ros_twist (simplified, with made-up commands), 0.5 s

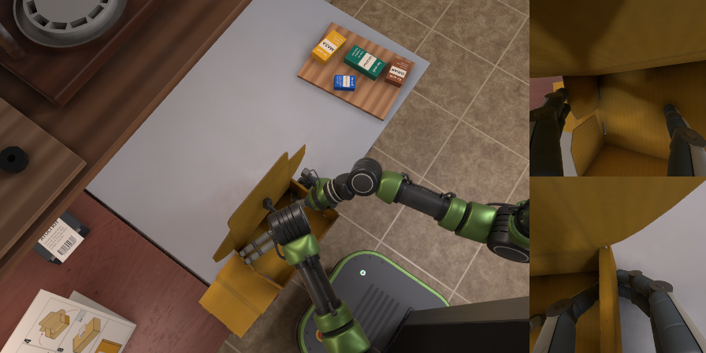R 469 -110 771, 57 -2 -82, -4 -100 0, 4, tips 0 -16 143, 12 5 145, -12 5 144. L 451 65 801, 25 39 -89, -22 -87 -44, 126, tips 0 74 146, 12 -74 147, -12 -74 147. Base. Camera 330 244 1994, 18 -26 -95, -81 -59 0

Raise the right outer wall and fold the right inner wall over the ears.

right_twist: {linear: {x: 0.003, y: 0.001, z: 0.001}, angular: {x: -0.16, y: -0.40, z: 0.01}}
right_gripper: {position: 0.000}
right_thumb: {thumb_x: 0.000, thumb_y: -0.024, thumb_z: 0.011}
right_index: {index_x: 0.000, index_y: 0.013, index_z: 0.008}
right_middle: {middle_x: 0.000, middle_y: 0.016, middle_z: 0.009}
left_twist: {linear: {x: 0.000, y: 0.000, z: 0.000}, angular: {x: 0.00, y: 0.00, z: 0.00}}
left_gripper: {position: 0.115}
left_thumb: {thumb_x: 0.000, thumb_y: 0.002, thumb_z: -0.001}
left_index: {index_x: 0.000, index_y: 0.000, index_z: 0.000}
left_middle: {middle_x: 0.000, middle_y: 0.000, middle_z: 0.000}
cmd_vel: {linear: {x: 0.000, y: 0.000}, angular: {z: 0.000}}
